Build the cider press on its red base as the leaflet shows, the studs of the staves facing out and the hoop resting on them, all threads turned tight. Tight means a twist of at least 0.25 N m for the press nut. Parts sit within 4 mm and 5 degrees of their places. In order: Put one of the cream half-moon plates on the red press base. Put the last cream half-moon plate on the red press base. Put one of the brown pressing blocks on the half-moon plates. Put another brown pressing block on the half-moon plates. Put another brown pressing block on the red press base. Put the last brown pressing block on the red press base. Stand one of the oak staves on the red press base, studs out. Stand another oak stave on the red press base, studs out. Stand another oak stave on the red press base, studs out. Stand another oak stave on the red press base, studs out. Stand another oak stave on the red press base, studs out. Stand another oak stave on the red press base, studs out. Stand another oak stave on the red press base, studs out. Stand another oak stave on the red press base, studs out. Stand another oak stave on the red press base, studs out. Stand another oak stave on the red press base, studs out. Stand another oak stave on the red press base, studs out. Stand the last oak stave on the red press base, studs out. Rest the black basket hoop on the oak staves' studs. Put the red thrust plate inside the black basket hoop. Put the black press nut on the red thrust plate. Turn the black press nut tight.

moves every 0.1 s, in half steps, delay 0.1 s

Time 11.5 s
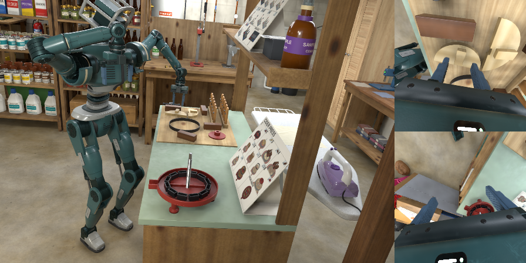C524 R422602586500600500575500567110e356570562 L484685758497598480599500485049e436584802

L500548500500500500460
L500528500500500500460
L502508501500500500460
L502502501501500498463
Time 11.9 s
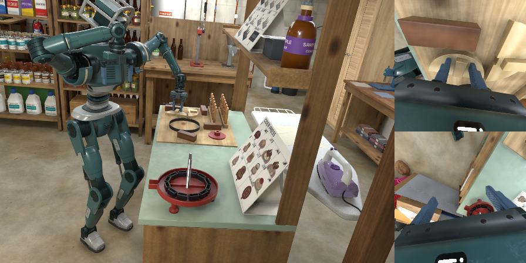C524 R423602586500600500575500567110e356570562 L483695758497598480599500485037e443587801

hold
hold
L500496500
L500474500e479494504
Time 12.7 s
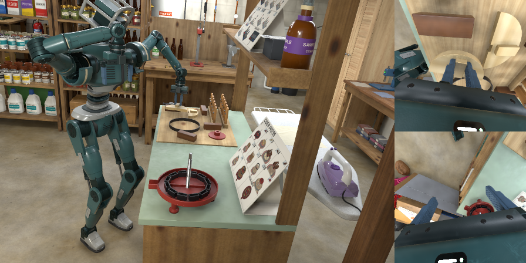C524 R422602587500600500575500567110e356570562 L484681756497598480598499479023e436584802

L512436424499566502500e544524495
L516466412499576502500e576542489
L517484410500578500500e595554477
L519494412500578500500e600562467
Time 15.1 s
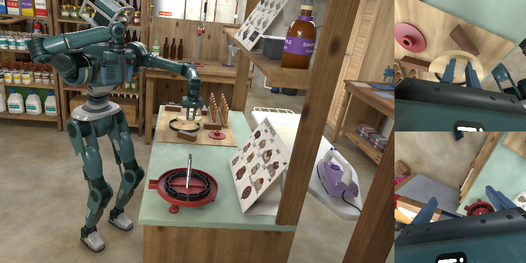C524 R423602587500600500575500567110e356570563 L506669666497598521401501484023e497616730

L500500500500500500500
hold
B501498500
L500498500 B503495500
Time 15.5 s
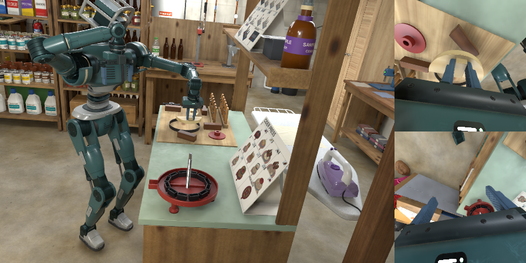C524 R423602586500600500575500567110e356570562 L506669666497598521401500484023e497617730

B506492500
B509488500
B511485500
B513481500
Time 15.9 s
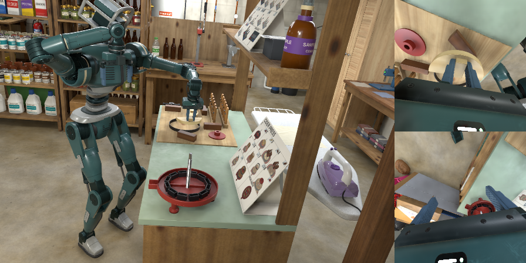C524 R423602582500600500575501567110e356570559 L506669661497598521401500484023e497617726

B516479501
B518476501
B520473500
B522470500
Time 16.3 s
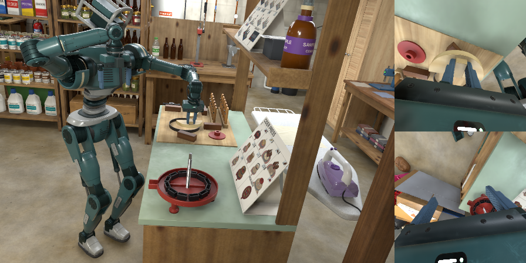C524 R424602570500600500575501567110e357570548 L507669650497598521401500484023e497616715

B523468500
B524467500
B526465500
B527463501
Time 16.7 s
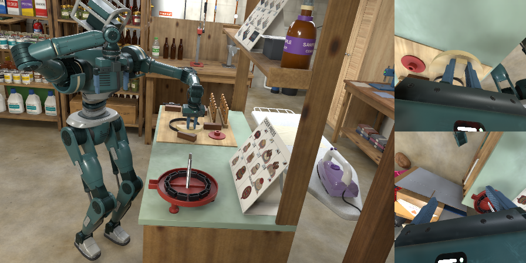C524 R424602553500600500575500567110e357570531 L507669633497598521401500484023e498617699

B528462501
B529461501
B529460500
B529460500
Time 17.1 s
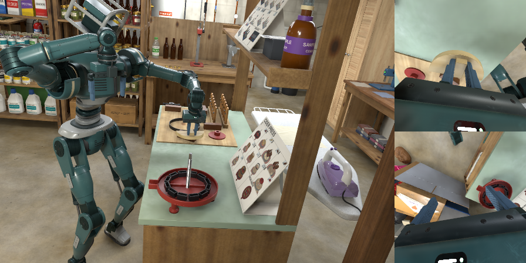C524 R426602533500600500574500567110e359570511 L509669612497598521401500483023e499617679

B529460500
B529461501
B528462501
B528462500
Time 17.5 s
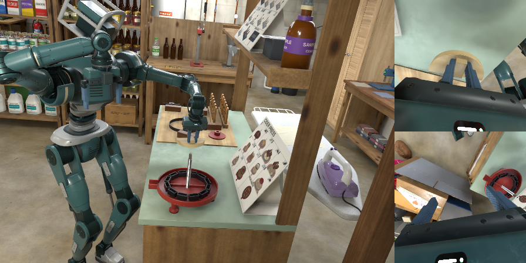C524 R427602511500600500574500567110e360570490 L510669592497598521401500483023e500617658

B527463500
B526465500
B524467501
B522469500
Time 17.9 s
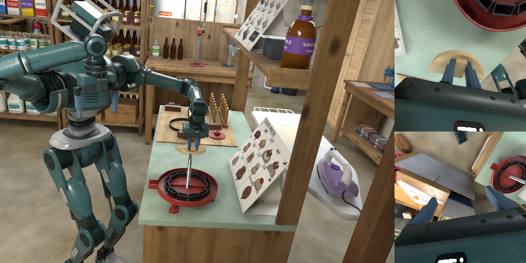C524 R428602492500600500574500567110e361570470 L511669572497598521401500483023e501617638

B521472500
B519475500
B517477501
B515479501
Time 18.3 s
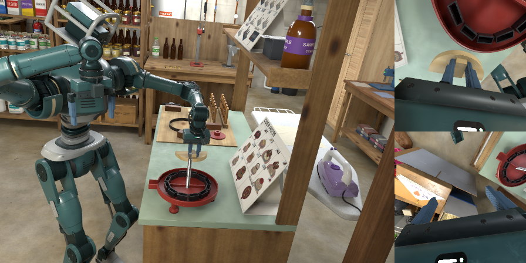C524 R429602478500600500574500567110e362570455 L512669558497598521401500483023e502617623

B513482500
B510486500
B507490500
B505493500
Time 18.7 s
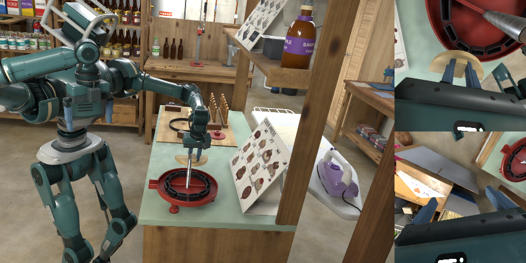C524 R429602469500600500574500567110e363570445 L512669549497598521401500483023e503617614

hold
hold
hold
hold
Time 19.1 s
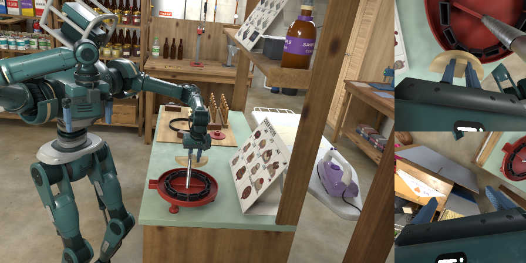C524 R429602468500600500574500567110e363570443 L512669548497598521401500483023e503617612

hold
L496500499
L471498498e502488504
L438498499e503484500
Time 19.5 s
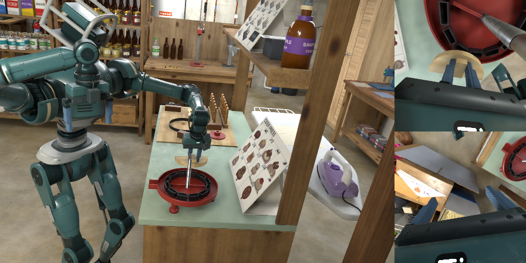C524 R429602468500600500574500567110e363570443 L511669548497598521401500483023e503617612

L404498498
L382500494
L387500480e499500464
L409498461e499490442
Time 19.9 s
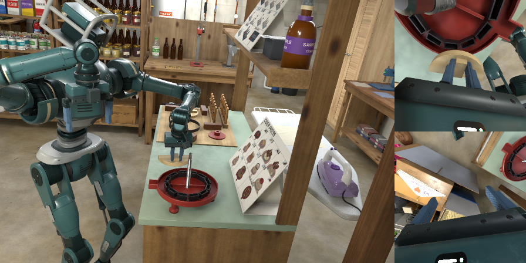C524 R429602468500600500574500567110e363570443 L490669546498598520401501483023e503616611

L447498428500500503500e494492415
L481500398e486496399
L512500381
L534500378
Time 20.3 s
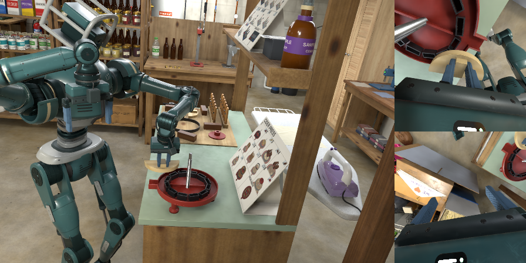C524 R429602468500600500574500567110e363570443 L481669530496598521401500483023e502614595

L560500387
L581500403
L593500430
L602500461
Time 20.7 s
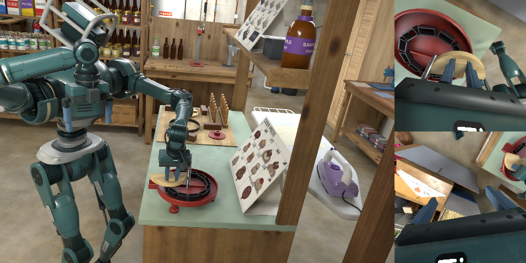C524 R429602468500600500574500567110e363570443 L493669507494597521402498482027e494613573

L599504505
L587512541
L564528545
L526538522500506497500
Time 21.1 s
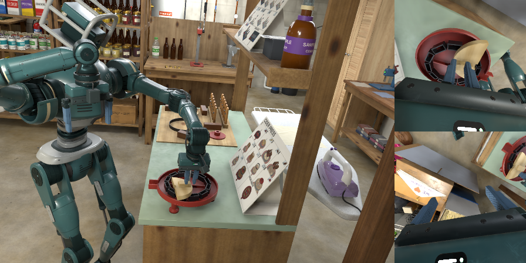C524 R430602468500600500574500567110e363570443 L510670508495598521402499482015e492611569

L506526505
hold
hold
L506484492497504500510
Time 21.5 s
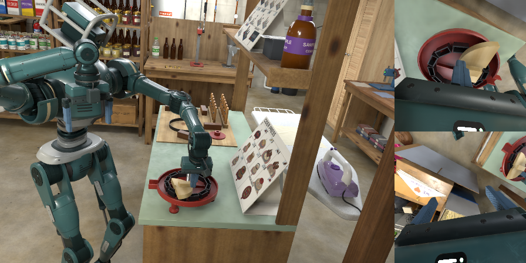C524 R429602468500600500574500567110e363570443 L512674510496598521401500484000e493613571

L510468483494512498516
L514468478484528498500
L516480479477546498516
L517486480470558500500
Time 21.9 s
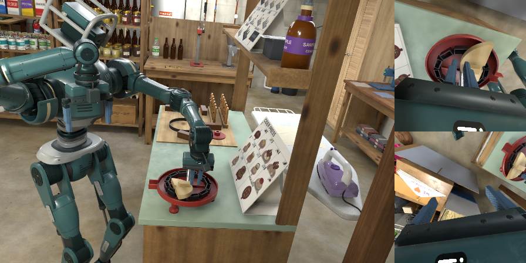C524 R429602468500600500574500567110e363570443 L514669506500599513400500499020e493611571

L517488478465564504505
L514492481464566508500
L510494487464566511504
L504496495466566515500
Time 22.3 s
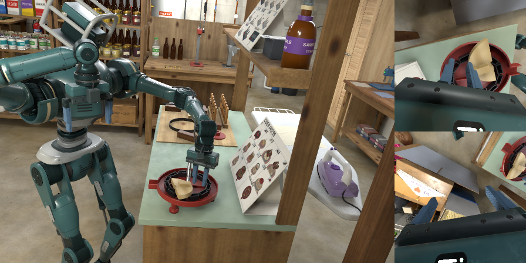C524 R429602468500600500574500567110e363570443 L517667502496599489411502545031e497611580

L498498506468564519500
L493504520472564524500
L488508533474564528500
L482514544477562530500
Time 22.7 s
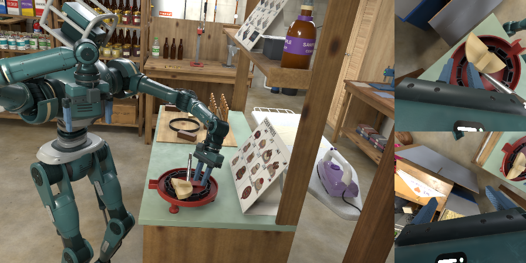C524 R429602468500600500574500567110e363570443 L517667504472593475441504580032e499616586

L480516550480556530500
L482510541485546526500
L488506529493532520500
L492504514497518510500
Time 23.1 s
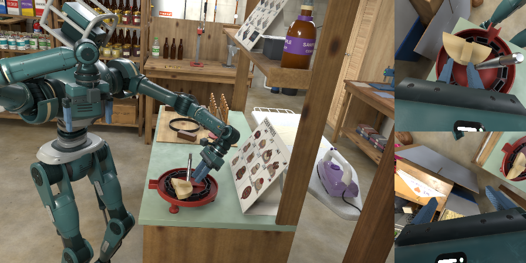C524 R429602468500600500574500567110e363570443 L513670514445580479473507596032e498621586

hold
hold
hold
L493510500500498497500
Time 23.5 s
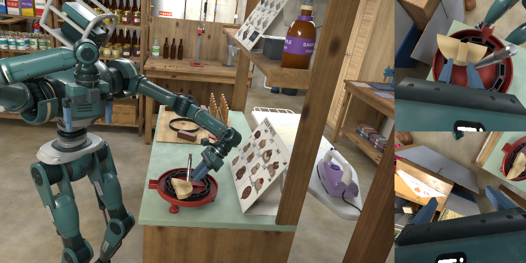C524 R429602468500600500574500567110e363570443 L512670515441579481478507597032e497621584

L486520499499498494500
L483524500
L484520495
L486520495500498500500
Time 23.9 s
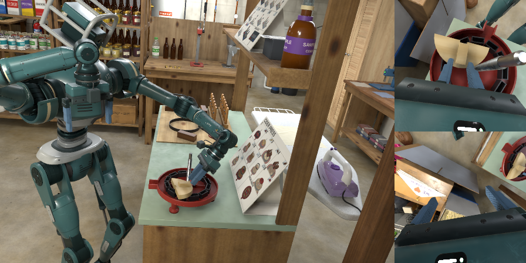C524 R429602468500600500574500567110e363570443 L509674514443580480477508597032e498624587

L488518496500498500468
L493510500
hold
hold
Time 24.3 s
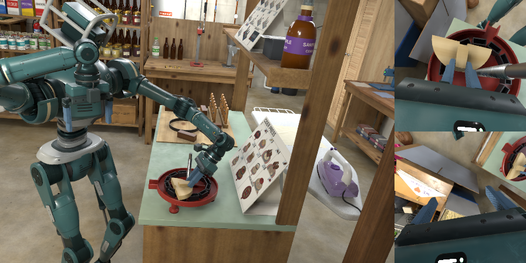C524 R429602468500600500574500567110e363570443 L507676514444580479476508597024e497626588

L500502497
L502494491
L502482484
L501464476504500498500
L501450476508500496500
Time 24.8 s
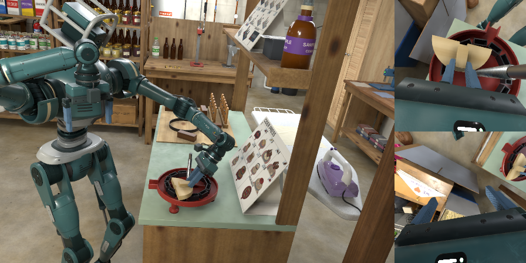C524 R430602468500600500574500567110e363570443 L508675512443580480476507597023e497625586

L498436479511498496500
L494424485512494497500
L487406498508486499500
L480394510502478501500
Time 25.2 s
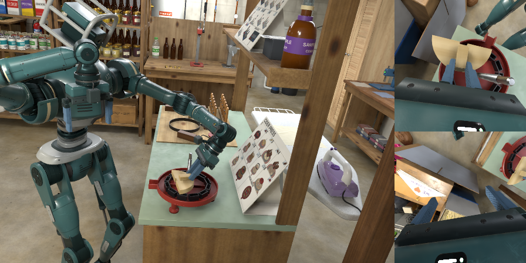C524 R429602468500600500574500567110e363570443 L507662508446583485474501597023e497617581

L479390522499472502500
L481398528499468502500
L488426543500458503500
L496454565500446503500
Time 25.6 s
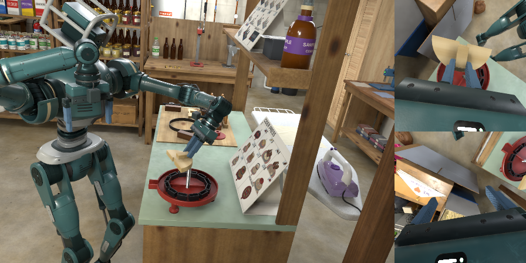C524 R429602468500600500574500567110e363570443 L503640512451584475456500590023e502610594

L505480586500434503500
L511492596499426502500
L511500601499424502500
L513502600502426501500
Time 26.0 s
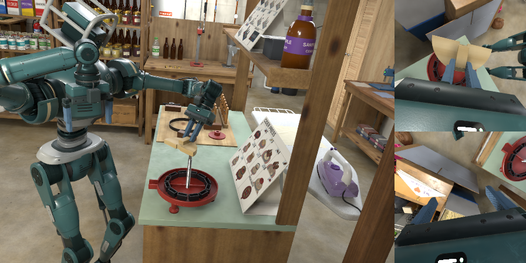C524 R430602468500600500574500567110e363570443 L504634528467583455420501560023e502611623

L509514587502434501500
L507532568500444503500
L506564542500460503500
L504592518502472501500
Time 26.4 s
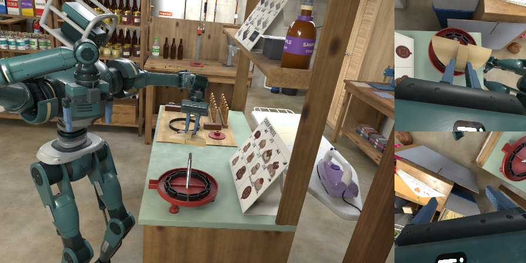C524 R429602468500600500574500567110e363570443 L506637546493583445401501514023e493609649

L502604504500482500500
L501600498500486500500
L501590496
L500578493e503518490
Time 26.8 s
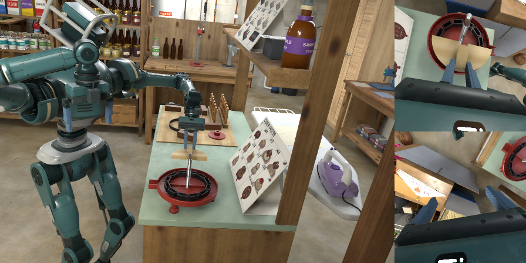C524 R429602468500600500574500567110e363570443 L507658548501583444400500498023e490614653

L500564493
L500550493500498497500
L498530496
L501508498500500500500
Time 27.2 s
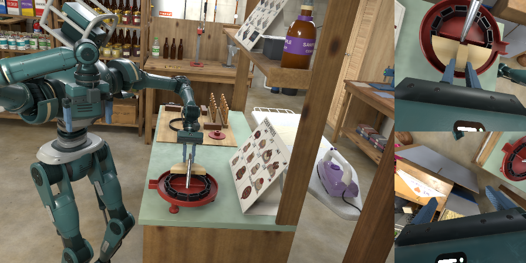C524 R429602468500600500574500567110e363570443 L507673547502583445400501497023e490618651

L500498500
L500498500
L500500497
L501502488
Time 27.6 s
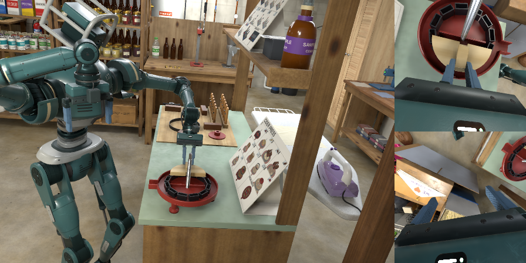C524 R429602468500600500574500567110e363570443 L506674546502583445400501497023e490619651

L501504476
L500504473497498500500
L501502476
L501502486
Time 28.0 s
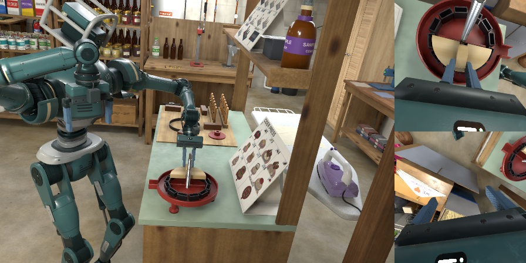C524 R429602468500600500574500567110e363570443 L507674542502583444400500497023e492620647

hold
hold
hold
L500500500
L501502496502500501500
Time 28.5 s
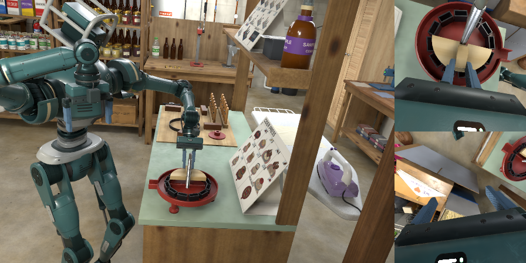C524 R429602468500600500574500567110e363570443 L507675540503583444400500496023e492621646

L499504494
L500508497
L500510500
L500510500
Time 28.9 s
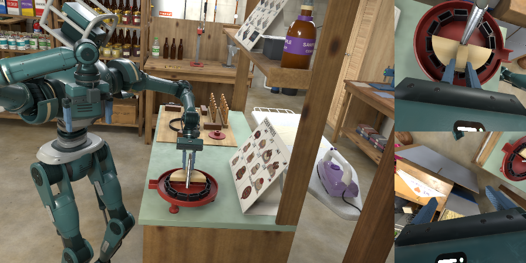C524 R429602468500600500574500567110e363570443 L507676540502583445400500496023e493622645

L500510500
L499510502
L499510502
L500510500
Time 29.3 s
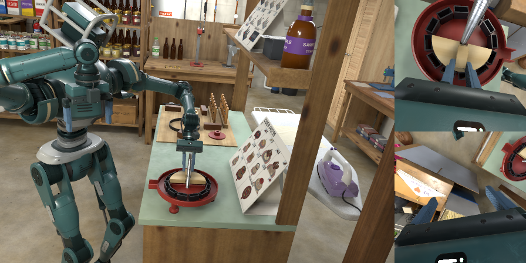C524 R429602468500600500574500567110e363570443 L507678540502583444400500496023e493623645

L500510500
L500508500
L500508500
L500510500
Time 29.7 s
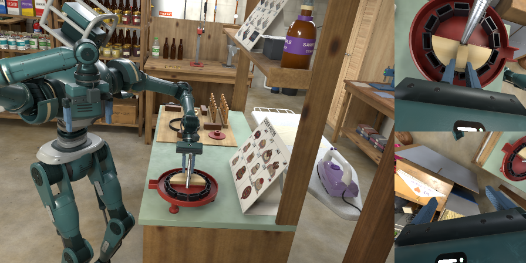C524 R429602468500600500574500567110e363570443 L507681540502583444400500496023e492623644

L500508500
hold
L500502500501500498500
hold
hold
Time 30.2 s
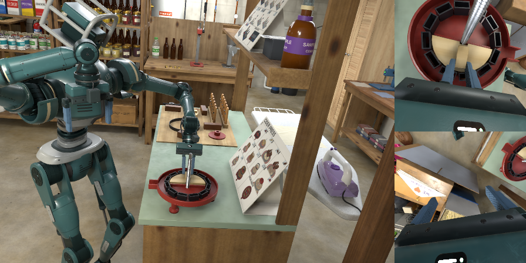C524 R429602468500600500574500567110e363570443 L507682540502583444400500496023e492624644

L500504500500500500510
L500504500500500500508
hold
hold
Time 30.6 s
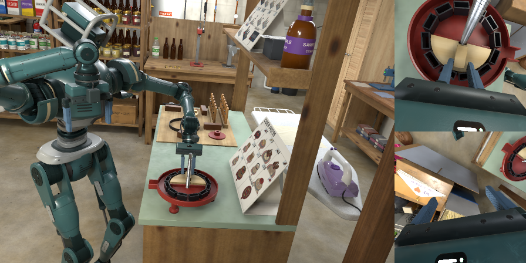C524 R429602468500600500574500567110e363570443 L507682540502583444400500496031e492624644

L502490501
L502466501
L502454514501500498500
L501466536503500500500
L503484570504500501497
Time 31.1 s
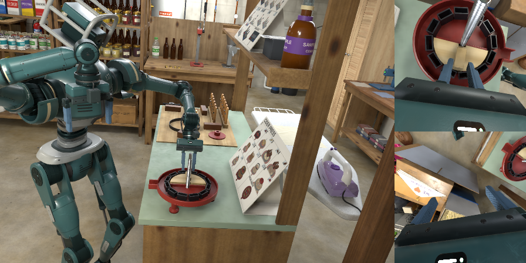C524 R429602468500600500574500567110e363570443 L507676541503583445400500496031e492622646

L506494602504500501500
L506498622507500500495
L505500629508500499500
L506500632507502500500
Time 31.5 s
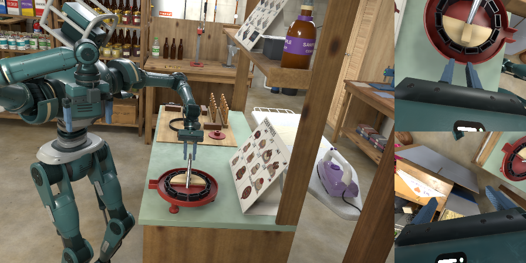C524 R429602468500600500574500567110e363570443 L508674561503585448400500496026e484614661

L506500632509500502500
L506500632509500502497
L506502632510500500500
L507502633508500499500e431452535
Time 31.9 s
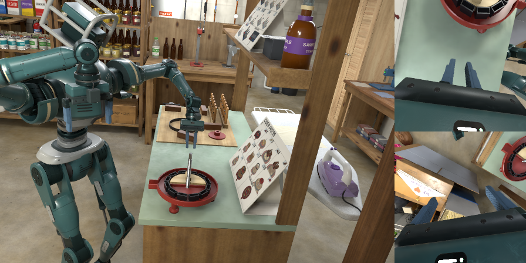C524 R429602468500600500574500567110e363570443 L509674589502588453400500496023e468601675

L507500633507500500500e433460529
L507500633507500500496e438464523
L505502634510500500500e448472516
L505502634510502500500
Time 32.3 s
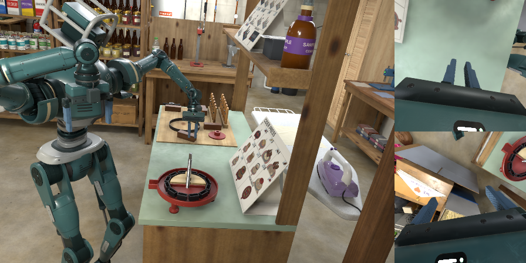C524 R429602468500600500574500567110e363570443 L510674617502590457400500496019e454591681

L506500632510502500500
L506500632509500502497
L507500633509500502500
L507500633508500499500
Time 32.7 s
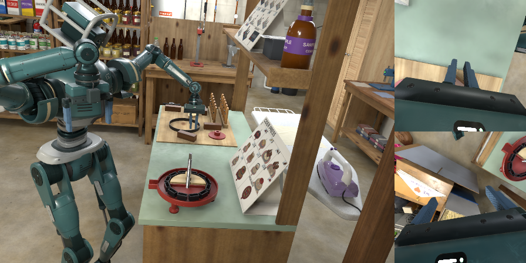C524 R429602468500600500574500567110e363569443 L511674646501593463400500496016e445587683

L506500632508500499500
L505500634510500500496e500514503
L506502635510500500500
L506502632509500502500
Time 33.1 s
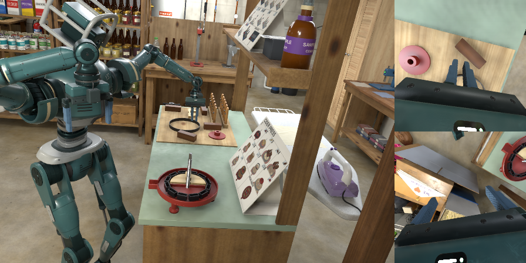C524 R429602468500600500574500567110e363570443 L512674674501595469400500496012e443588684

L505500634509500502500
L506506622508500499500
L504516601508500499500
L504530568507500500503
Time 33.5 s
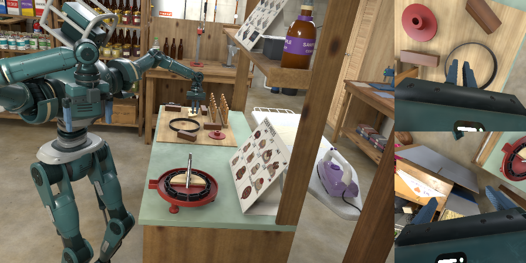C524 R429602468500600500574500567110e363570443 L512675702501596473400500496012e450593683

L504542535
L502538514502500501496
L500520503
hold
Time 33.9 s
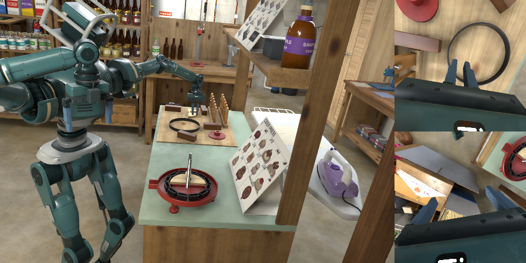C524 R430602468500600500574500567110e363570443 L513682711501597476400500496012e458600680

L500500500
hold
hold
hold
B499501500
